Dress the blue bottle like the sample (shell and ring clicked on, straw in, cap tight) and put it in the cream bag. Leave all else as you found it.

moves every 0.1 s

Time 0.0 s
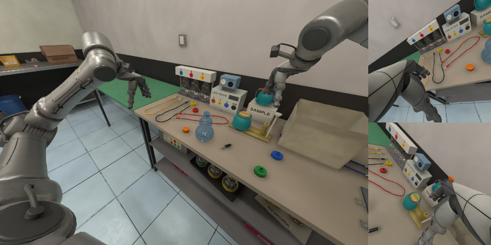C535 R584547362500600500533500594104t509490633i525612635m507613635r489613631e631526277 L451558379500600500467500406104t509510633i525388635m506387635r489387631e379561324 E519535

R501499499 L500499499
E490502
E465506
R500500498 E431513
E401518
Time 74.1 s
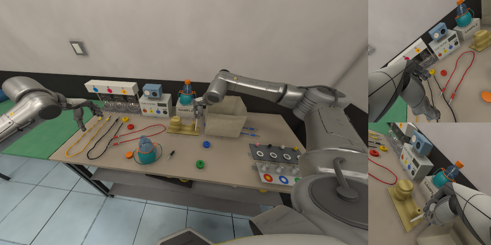C541 R521610392500600500464500593000t517541634i526556636m506553635r489551632e611555333 L392594361500600500489500401087t510501634i525398636m507397636r489397632e356573259 E482542

R500465499
R500458499
R499455498
R496455497
R488462492
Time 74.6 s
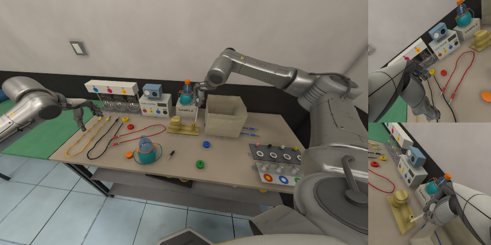C541 R520588391500600500465500593000t517541634i526556636m506553635r489551632e610545334 L392594361500600500489500401087t510501634i525398636m507397636r489397632e356573259 E482542

R479468486
R468476478
R460482473
R455485470
R455485470
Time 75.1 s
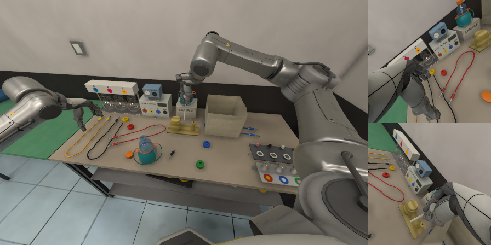C541 R501578379500600500464500593000t517541634i526556636m506553635r489551632e598541341 L392594361500600500489500401087t510501634i525398636m507397636r489397632e356573259 E482542

R455485469
R456487469
R456490469
R455493470
R455497470
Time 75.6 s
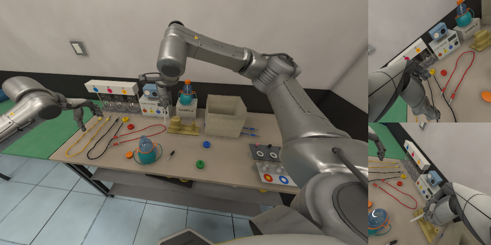C541 R477573363500600500465500593000t517541634i526556636m506553635r489551632e574536350 L393594361500600500489500401087t510501634i525398636m507397636r489397632e356573259 E482542

R455501469
R456503470e447501505
R459503471e449502502
R467502476e459502500
R476501482
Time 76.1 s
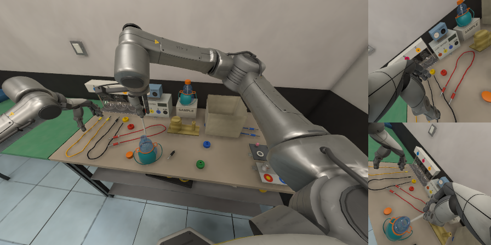C541 R456575350501600500465500593000t517541634i526556636m506553635r489551632e549535352 L393595361500600500489500401087t510501634i525398636m507397636r489397632e356573259 E482542

R487500489
R495500495
hold
R501499499
R501499499
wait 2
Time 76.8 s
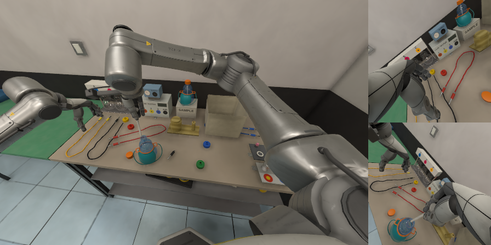C541 R453575348500600500464500593000t517541634i526556636m506553635r489551632e544535352 L393595361500600500489500401087t510501634i525398636m507397636r489397632e356573259 E482542

hold
hold
hold
R503499500
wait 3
R504503501
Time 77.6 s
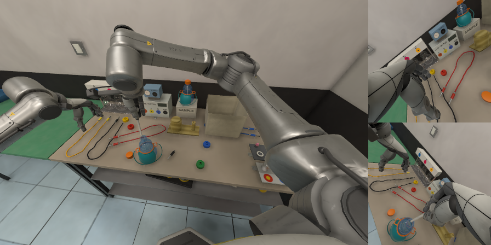C541 R453575348500600500464500593000t517541634i526556636m506553635r489551632e544535352 L393595361500600500489500401087t510501634i525398636m507397636r489397632e356573259 E482542

R506506502
R506508502
R504509500
R502510499
R501510499
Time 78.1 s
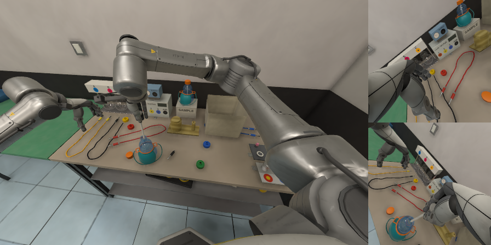C541 R455580349500600500464500593000t517541634i526556636m506553635r489551632e546538352 L393595361500600500489500401087t510501634i525398636m507397636r489397632e356573259 E482542

R501507499
R501504499
hold
hold
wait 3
R501507499t501502500i499498500
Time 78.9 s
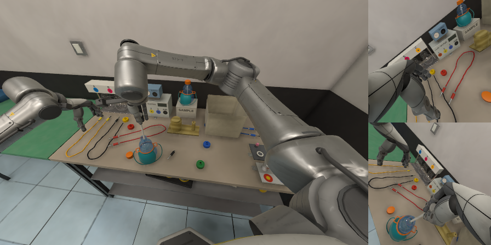C541 R455582349500600500464500593000t517541634i526556636m506553635r489551632e546539352 L393595361500600500489500401087t510501634i525398636m507397636r489397632e356573259 E482542

R501516499t500499500i500499500
R500526498i500501500m500501500r500501500
R499531497
R499534497t500499500i500502500m500502500r500502500e498524501
R499532498m500502500r500502500e499525500
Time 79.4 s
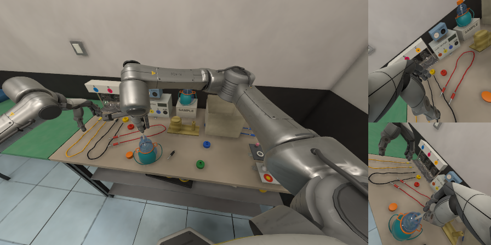C541 R454595348500600500464500593000t517540634i526558636m506554635r489552631e546547353 L393594361500600500489500401087t510501634i525398636m507397636r489397632e356573259 E482542

R500526498t499495500i500506499m500507500r500506500
R500518498t499492500i500512499m500515500r500512500
R501511498t498490500i500517499m500518500r500516501
R501503499t498489500i499518498m500518499r500516500
Rt498489499i498513499m500515499
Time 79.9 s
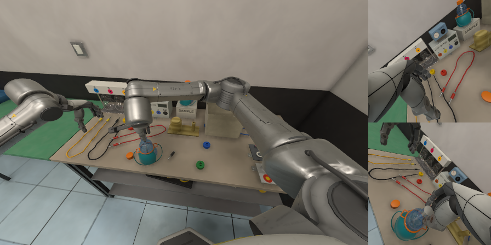C541 R453606348500600500464500593029t515529634i526575634m506573635r489569632e545554352 L393596361500600500489500401087t510501634i525398636m507397636r489397632e356574259 E482542

Rt498489499i499507500m500509500r500511499
Rt499493500i500502502m500504501r500510500
Rt499497500
Rt500501501
Rt500502500
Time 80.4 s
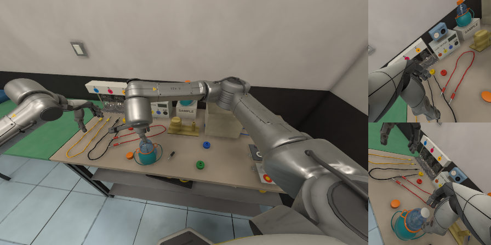C541 R453606348500600500464500593047t513519634i525582636m506582635r489582631e545554352 L393596361500600500489500401087t510501634i525398636m507397636r489397632e356574259 E482542

hold
hold
hold
hold
hold
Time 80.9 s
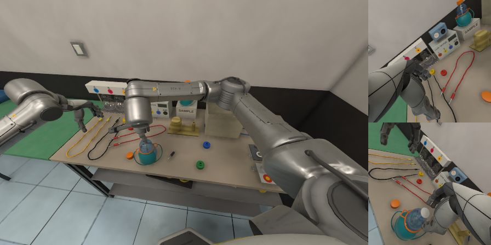C541 R453606348500600500464500593045t514520634i525582636m506582635r489582631e545554352 L393596361500600500489500401087t510501634i525398636m507397636r489397632e356574259 E482542

hold
hold
R501500499
hold
hold
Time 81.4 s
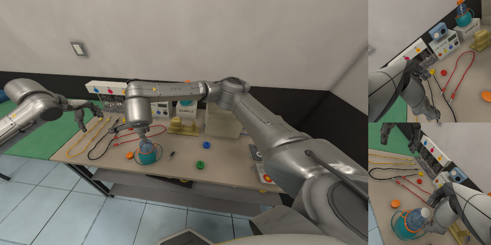C541 R453606348500600500464500593045t514520634i525582636m506582635r489582631e545554352 L393596361500600500489500401087t510501634i525398636m507397636r489397632e356574259 E482542

hold
hold
R501491500500501500500t500498500i500502500m500501500r500502500 L500498498500500497500
R500483500t499494500i500505500m500505500r500505500 L499498497500500493500
R493478499500503500500t499491500i500508500m500508500r500508500 L496497495499499489500
R484478499500507500500t499491500i500509500m500509500r500509500 L495497494499499486500
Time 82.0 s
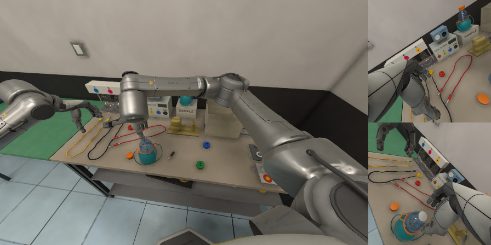C541 R451599348500600500468500595058t513514634i525588636m506588635r489588632e543551352 L392595360512599499490500401087t510501634i525398636m507397636r489397632e355574256 E482542

R470484499500513500500 L494497494499499483500
R459493500500518500500e444490488 L494498493499499482500e499504496
R455502500501520500500e440484483 L493498493499498481500
R458506500501519500500e444483480 L494498493499498481500
R469513499501515501500e456492482 L494497492499499481500
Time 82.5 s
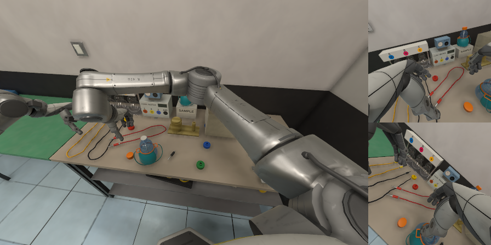C541 R430599348501600499499501600066t512510634i525592636m506592635r489593631e517543346 L390594357544590498492501400087t510501634i525398636m507397636r489397632e354577250 E482542

R480521500501510501500 L495497493499499481500
R490531500501505501500e481510492 L496497494499499481500
R496537500500502501500e489511495 L495498494499499481500
R500540499e494518497 L495499492499498481500e501508498
R501542499 L495500492498498481500e504517496
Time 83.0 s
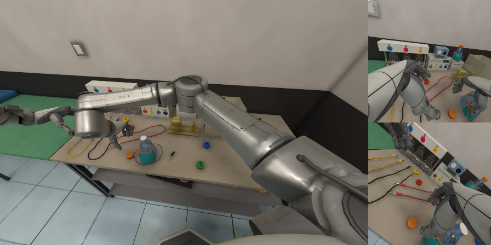C541 R426617349500600500506500600066t512510634i525592636m506592635r489593631e508548342 L387593353572569497495501400087t510501634i525398636m507397636r489397632e354583245 E482542

R501540500 L494498493499499482500e505515498
R502541499 L496500493499499482500e506517498
R502534499 L496499493499499483500
R502527499 L497499494499499484500
R502516499 L498499495499499488500
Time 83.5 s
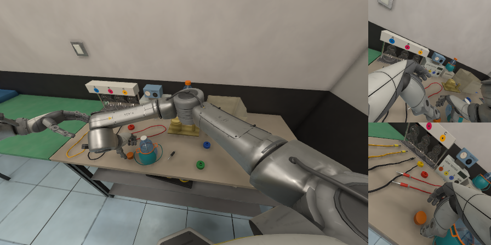C541 R426635349500600500506500600066t512510634i525592636m506592635r489593631e507559340 L385592350590544498497501400087t510501634i525398636m507397636r489397632e357590242 E482542

R501507499 L499499496499500492500
L501499498499500496500
L501499499
R502499500 L501499499500500500500
hold
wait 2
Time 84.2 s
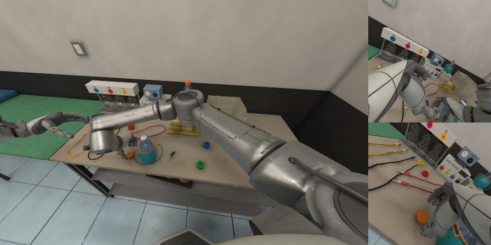C541 R426636349500600500506500600066t512510634i525592636m506592635r489593631e507561340 L385592350592539498497500400087t510501634i525398636m507397636r489397632e358592242 E482542

R501505499t501504500i500497500m500497500r500497500
R500512498t501506500i500496500m500495500r500495500
R501515498t501506500i500496500
R501514498t501504500i500496500m500495500r500495500
R501513499t501504500i500495500m500495500r500495500
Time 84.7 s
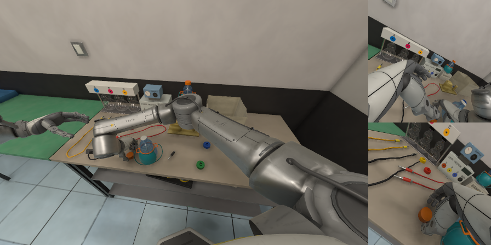C541 R426643348500600500506500600054t513516634i525587636m506586635r489587631e506564339 L385592350592539498497500400087t510501634i525398636m507397636r489397632e358592242 E482542

R501511499i500495500m500495500r500495500
R501506499t501503500i500495500m500495500r500495500
Rt501503500i500494500m500495500r500495500
Rt501504500i500494500m500495500r500495500
R502499500i500494500m500495500r500495500
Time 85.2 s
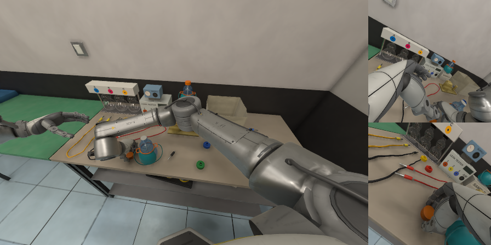C541 R426646348500600500506500600041t514521634i525578636m506578635r489579632e505566338 L385592350592539498497500400087t510501634i525398636m507397636r489397632e358592242 E482542

Rt501504500i500494500m500495500r500495500
Rt501504500i500494500m500495500r500495500
Ri500494500m500495500r500495500
Rt500499500i500499500m500495500r500495500
Rt501508498i499495498m500499499r500494500
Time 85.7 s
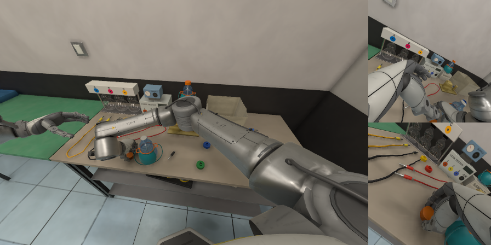C541 R426646348500600500506500600034t514522634i525572636m506572636r489571632e506566338 L385592350592539498497500400087t510501634i525398636m507397636r489397632e358592242 E482542

Rt502518496i499491497m500498498
R501498499t502525494i499487496m500496498 Lt500499500r500501500
R501491499t502523494 Lt500495501i500502501m500501500
R501481499t501515497i499490498m500495499 Lt500499500i500501500
R501471500t501514497
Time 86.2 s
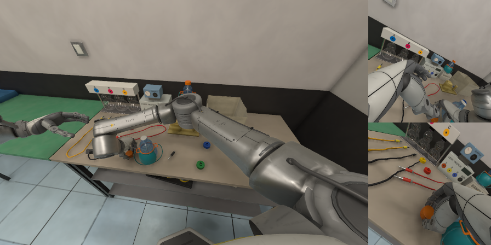C541 R426641348500600500506500600031t515526634i526572636m506574635r489567631e506564339 L385592350592539498497500400084t511499634i525399636m506398636r489397632e358592242 E482542

R501463499t501514497i498489497
R501458499t501514497e502480504
R501456500t501516497
R501457499t501518496i498488497m500494498
R501456499t501521495i498487497
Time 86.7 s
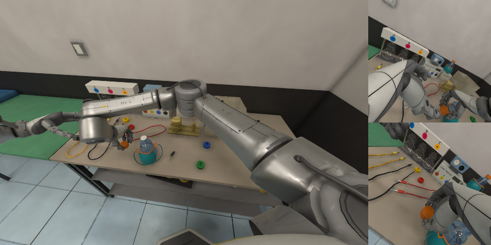C541 R426619348500600500506500600031t514525634i525572636m506573635r489567631e508552341 L385592350592539498497500400085t510500634i525399636m506398636r489397632e358592242 E482542

R501456499t501519495i499488497
R503458500t501520495i499487496 L503499499
R507464500500496500500t501515497i499490497m500495499 L510501499
R511472499500489500500t501514496m500495498e517488508 L520504499
R518478500500479500500t501515496 L532508499
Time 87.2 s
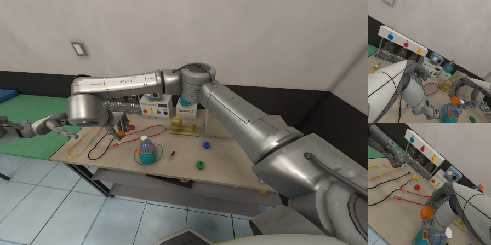C541 R429601348500600500495500600031t514525634i525572636m506573635r489567631e513540344 L390593350592539498497500400085t510500634i525399636m506398636r489397632e358593241 E482542

R525482501500470500500t501516496i498489497 L541511499
R531486501500462500500t501519496i498488497 L548512499
R534489500500457500500t501521495i498487496m500494498 L552514498
R535492500499459500500t501522494 L553514498
R533494501499464500500t501521494i498486496m500493498 L553515498
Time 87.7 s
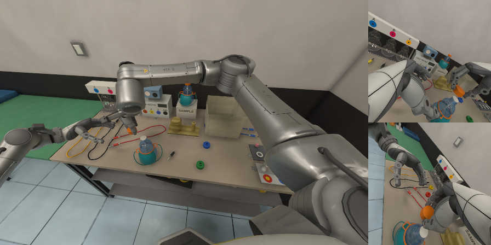C541 R444595349500600501433500574031t515526634i525572636m506573635r489567631e542536352 L415601349592539498497500400085t510500634i525399636m506398636r489398632e361601239 E482542

R529497501499474500500t501521494 L552515498
R523498500499484500500t501521494 L550515498
R515498499499492500500t501521495 L545515498
R508499500t501518496i499488497m500494498 L538515498
Rt500514497i499490497m500495498 L532517498
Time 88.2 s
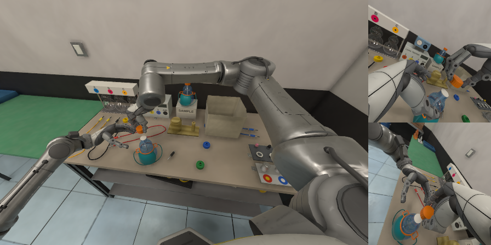C541 R452594349500600500418500558031t514526634i525572636m506573635r489567631e558538352 L438609348592539498497500400085t510500634i525399636m506398636r489398632e367609240 E482542

Rt500514496 L529519499
R501499499t500515496 L527520499
Rt500515497 L527519499
Rt500515497m500496499 L523516499
Rt500515497 L517512499
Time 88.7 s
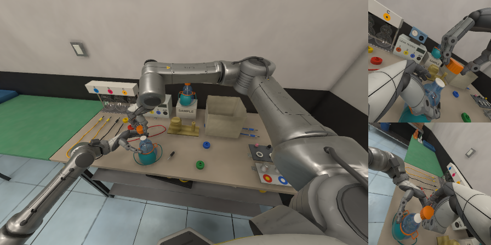C541 R452594349500600500419500558031t514525634i525572635m506573635r489567631e558538352 L451619348592539497497500400085t510500634i525399636m506398636r489398632e375617241 E482542

Rt500516497 L510507499
Rt500516497
Rt500515497
Rt500515497
Rt500515497
Rt500515497
Rt500515497
Rt500515496
Rt500515496
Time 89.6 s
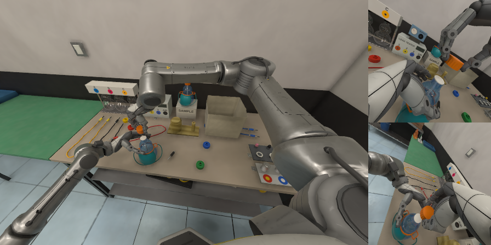C541 R452594349500600500419500558031t514525634i525572635m506573635r489567631e558538352 L452621348592539498498500400085t510500634i525399636m506398636r489398632e376619241 E482542

Rt500515497
Rt500515497
Rt500515497
Rt500515497 L500499499t501496500i500503500m500503500r500503500
Rt500515497 L499499498t501495500i500504500m500505500r500504500
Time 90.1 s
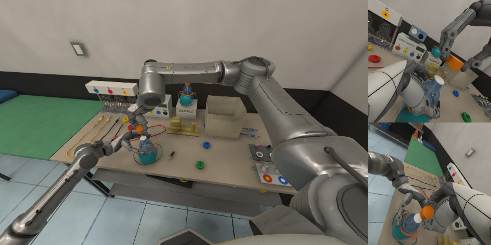C541 R452594349500600500419500558031t514525634i525572635m506573635r489567631e558538352 L452620348592539498498500400082t511498634i525400636m506400636r489399632e376619241 E482542

Rt500515497 L498499498t501495500i500505500r500504500
Rt500515497 Lt501495500i500505500m500505500r500504500
Rt500515497i499491498 Lt501495500i500505500m500505500r500504500
Rt500515497 Lt501495500i500505500m500505500r500504500
Rt500515496 Lt501495500i500505500m500505500r500505500
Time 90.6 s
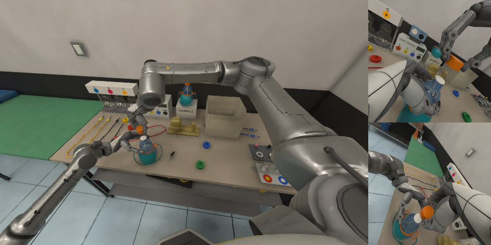C541 R452594349500600500419500558031t514525634i525572636m506573635r489567631e558538352 L451621348592539498498500400067t512490634i525408636m506407636r489405632e376618241 E482542

Rt500515496 Lt501495500i500505500m500505500r500505500
Rt500515496 Lt501495500i500505500m500505500r500505500
Rt500515496m500495498 Lt501496500i500505500m500505500r500505500
Rt500515496 Lt500501500i500505500m500502500r500505500
Rt500515497 Lt500501500i500505500m500500499r500505500
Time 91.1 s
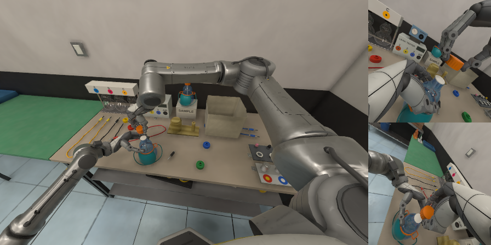C541 R452594349500600500419500558031t515526634i525572636m506574635r489567631e558538352 L451620348592539498498500400058t512487634i525415636m506412636r489413632e376618241 E482542

Rt500515497 Li500505500r500505500
Rt500515497 Lt500498500i500501500m500501500r500506500
Rt500515497 Lt501484499i499506499m500505500
Rt500515497 Lt502471496i499513498m500508499r500504499
Rt500515496 Lt503463492i498518496m500510498r500505499
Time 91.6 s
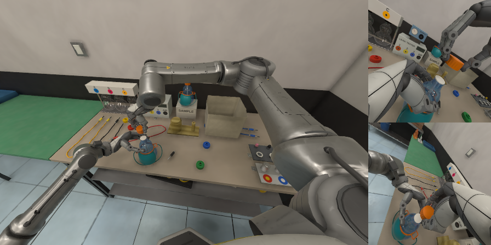C541 R452594349500600500419500558031t514525634i525572636m506573635r489567631e558538352 L451620348592539498497500400053t513485634i525418635m506414635r489417632e376618241 E482542

Rt500515496 Lt503465492i498518496r500506499
Rt500515496 Lt503464491i498520495m500513497
Rt500515497i498490497 Lt503465491
Rt500515497 Lt503465491
R500503498t500515497 Lt503465491i498519496
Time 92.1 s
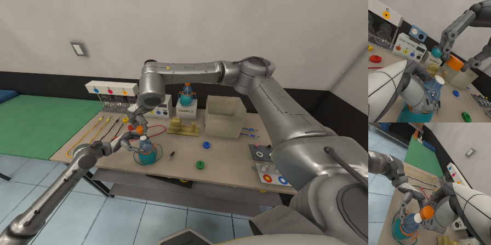C541 R452594349500600500419500558031t514525634i525572635m506573635r489567631e558538352 L451620348592539498498500400052t513484634i526419635m507414635r488417632e376618241 E482542

R499510497t500515497 Lt503465491
R499516497t500515497 Lt503465491
R500518498t500515497 Lt503465491
R501516498t500515497 Lt502465491
R501513498t500516497 Lt502465491
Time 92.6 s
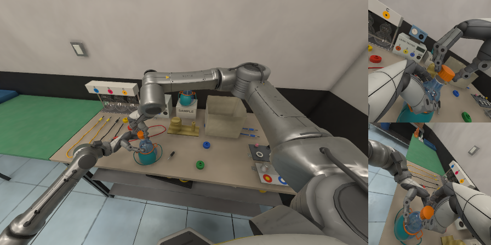C541 R452602348500600500419501558031t514525634i525572635m506573635r489567631e557542353 L451620348592539498498500400052t513484634i526419635m507414635r488417632e376618241 E482542

R501510499t500516496 Lt502465491
R501507499t500516496 Lt502465491
R501505499t500515496 Lt502465491
R501504499t500515497 Lt502465491
R501503500t500515497 Lt502465491
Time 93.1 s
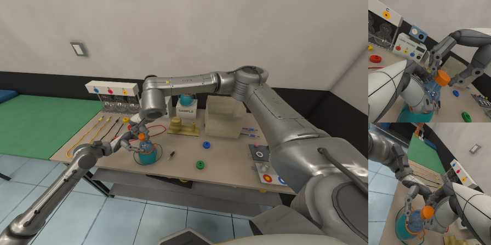C541 R452606348500600500419500558031t514525634i525572635m506573635r489567631e557545353 L451620348592539498498500400052t513484634i526419635m507414635r488417632e376618241 E482542

Rt500515497 Lt502465491
Rt500516496i499491498m500496499 Lt502465491
Rt500516496 Lt502465492i497519496
Rt500516496 Lt502465492
R501500499t500515497 Lt502465491
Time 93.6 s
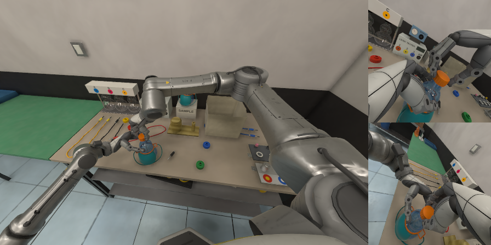C541 R452606348500600500419500558031t514526634i525572636m506574635r489567631e557545353 L451620348592539498498500400052t513484634i526419635m507414635r488417632e376618241 E482542

R501502499t500515496 Lt502465491
R501503499t500515496 Lt502465491
R501503499t500515496 Lt502465491
R500502499500506501500t500515497 Lt502465491r501506499
R500500499500516501500t500515497 Lt502465491
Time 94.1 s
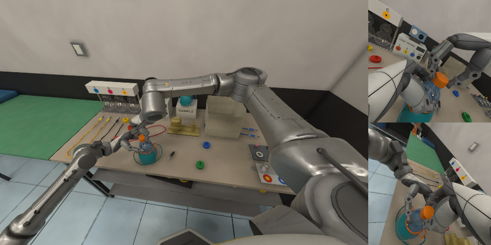C541 R452608348500600500422500563031t514525634i525572636m506573635r489567631e556546353 L451620348592539498497500400052t513484634i525419635m507414635r489417632e375618241 E482542

R500500499500529500500t500517496i499489497m500495498 Lt502464491
R500500499500542499500t500520495i499488497m500494498 Lt502464491
R500500499501551499500t501522494i499487496e452504497 Lt502465491e501500503
R500500499501554499500t500522494 Lt502465491
R500500498501554500500t501523494i498487496m500492498r500498500e446497490 Lt501465491e501500503
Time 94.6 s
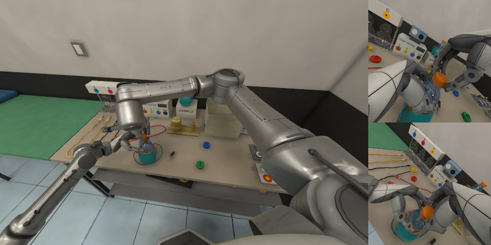C541 R452608348499600499492501600030t515526634i526571635m507573635r489567631e538547352 L451620348592539498497500400052t513485634i525419635m507414635r489417632e376618241 E482542

R501501498501553499500t501523494e444478486 Lt501465491
R501500498501553499500t501523494e446465482 Lt501464491
R500500498500554499500t501523494e450465479 Lt501464491
R500500499500554499500t501523494i497486496e454470477 Lt501464491
R501500499500554499500t501522494e460476477 Lt501464491
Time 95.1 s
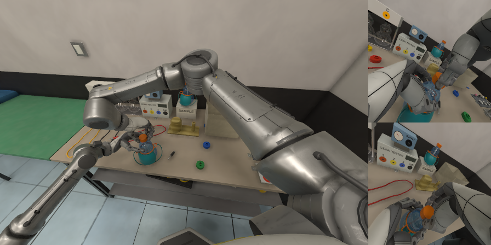C541 R452608348500600500577500564030t515526634i526572636m507573635r489566631e514532344 L451620348592539498497500400052t513485634i525419635m507414635r489417632e376618241 E482542

R501500499500554500500t501522494e466483479 Lt501464491
R500500499500554501500t501522494i498485496e477499487 Lt501464491
R500500500500554501500t501522494e485511494 Lt501464491
R501500500500554500500t501522494 Lt501464491
R501500499500553500500t501522494 Lt501464491
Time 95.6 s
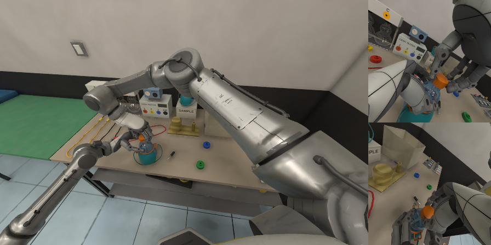C541 R452608348501600501596500472030t515527634i526572636m507574635r489566631e504531338 L452620348592539498497500400052t513485634i525419635m507414635r489417632e376618241 E482542

R501500499499553501500t501522494e511523510 Lt501464491
R501500499499554501500t501522494 Lt501464491
R501500499500554501500t501522494 Lt501464491
R501500499500553501500t501522494 Lt501464491
R501500499500553501500t501522494 Lt501464491
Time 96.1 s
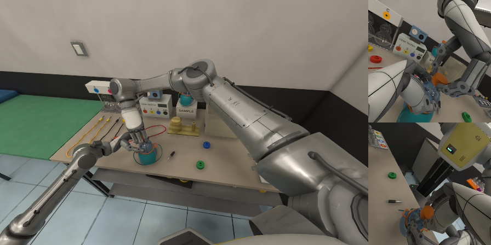C541 R452608348501600501532501405030t515526634i526572636m507573635r489566631e515539345 L451620348592539498497500400052t513485634i525419635m507414635r489417632e376618241 E482542

R501500500500553501500t501522494 Lt501464491
R501500500500553501500t501522494 Lt501464491m500512498
R501500500500553502500t501522494e552496512 Lt501464491
R501500499500553502500t501522494 Lt501464491
R501500499500553502500t501522494 Lt501464491
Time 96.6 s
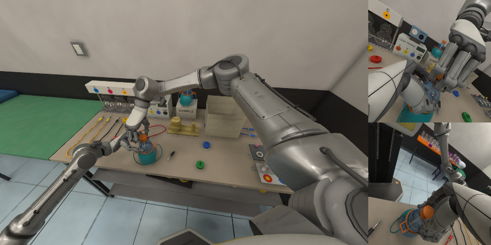C541 R452608348501600501440501420030t515526634i526572636m507573635r489566631e541537352 L451620348592539498497500400052t513485634i525419635m507414635r489417632e375618241 E482542

R501500500500553501500t501523494 Lt501464491
R501500500500553501500t501523494 Lt501464491
R500500500500553501500t501523494 Lt501464491
R499500498500553501500t501523494 Lt501464491
R498500496500553501500t501523494 Lt501464491
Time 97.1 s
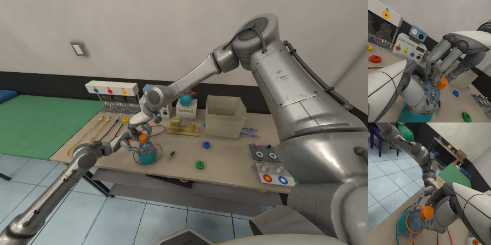C541 R451609348501600499400501504030t514525634i525571636m507572635r489566631e550514347 L451620348592539498497500400052t513485634i525420635m507414635r489418632e375618241 E482542

R499500497500548501500t501524493i498487496e428417450 Lt501464491
R500499500501540500500t501525493m500494498e432442451 Lt501463491i498517496r501506499
R500500502502535500500t501524493m500493498e447466461 Lt501462491m500510498
R500500502502536500500t501524493e456480468 Lt501463491
R501500501501543499500t501524493e454485466 Lt501463491
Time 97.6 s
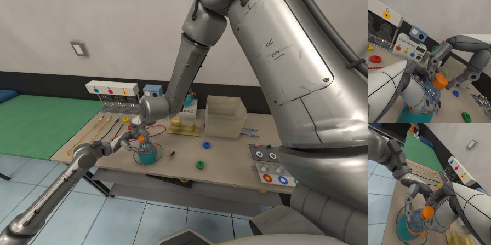C541 R452609348499600499428500569030t514525634i526571636m507572635r489566631e521487326 L451620348592539498497500400052t513485634i526420635m507415635r489418632e376618241 E482542

R501500500501549499500t501524493e451489463 Lt501463491
R500500499502552499500t501524493e454497466 Lt501463491
R500500498502550499500t501524493e464506479 Lt501463491m500511497
R501500498501540499500t501524493e478511493 Lt501464491i497518496
R501500498500528499500t501524493e489513503 Lt501464491
